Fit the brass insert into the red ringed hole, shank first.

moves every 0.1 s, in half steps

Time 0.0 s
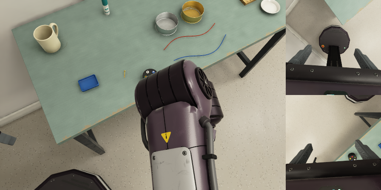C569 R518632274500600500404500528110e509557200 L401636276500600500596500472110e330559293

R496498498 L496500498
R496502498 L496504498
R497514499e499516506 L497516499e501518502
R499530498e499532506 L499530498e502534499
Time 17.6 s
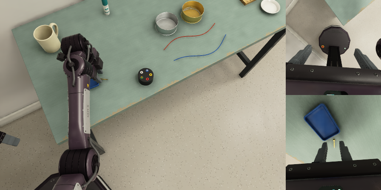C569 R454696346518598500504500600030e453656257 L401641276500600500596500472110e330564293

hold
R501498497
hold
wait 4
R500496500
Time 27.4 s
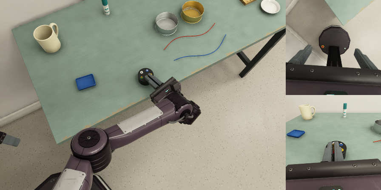C569 R502687343438524575576496565004e464641265 L401641276500600500596500472110e330564293

R498508497
R498506497
R498506497
R499506498
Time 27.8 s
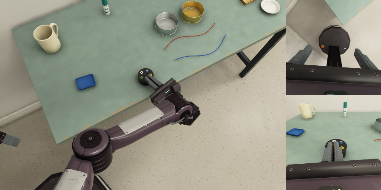C569 R502689343438524575576496565004e465641265 L401641276500600500596500472110e330564293

hold
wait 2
R496498498
R496498498500500500510
hold
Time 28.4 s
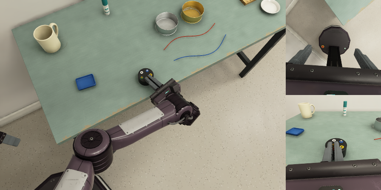C569 R502690343438524575576496564004e466641265 L401641276500600500596500472110e330564293

hold
hold
hold
hold
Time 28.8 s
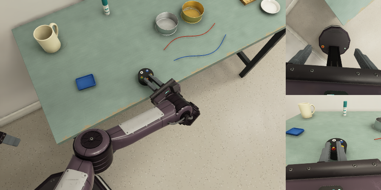C569 R502690343438524575576496564014e466641265 L401641276500600500596500472110e330564293

R498494497
R498492497
R503484493
R509468485
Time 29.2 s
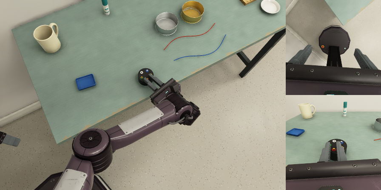C569 R502688342438524575576496565014e465641265 L401641276500600500596500472110e330564293

R518458473500500500540
R527456461500500500540
R536456452500500500540
R537460451501500502540
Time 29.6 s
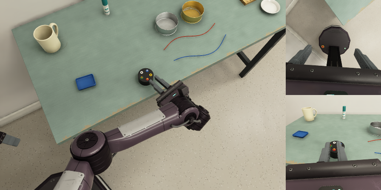C569 R508679335438524575576496564023e464643264 L401641276500600500596500472110e330564293

R532468457501500502537e502500499
R522478471e489488509
R509488485e492486510
hold
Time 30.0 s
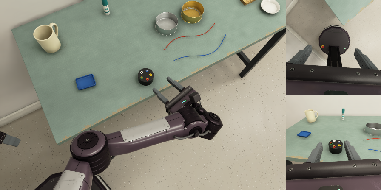C569 R514675328438523575576496564060e463643265 L401641276500600500596500472110e330564293

hold
hold
hold
hold
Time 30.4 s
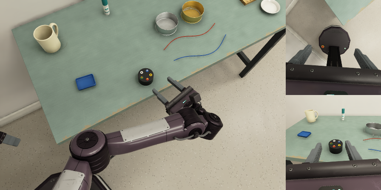C569 R514675328438523575577496564060e463643265 L401641276500600500596500472110e330564293

hold
hold
hold
hold
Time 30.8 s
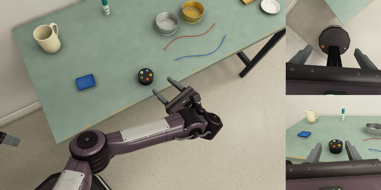C569 R513675328438523575577496564060e463643265 L401641276500600500596500472110e330564293

done
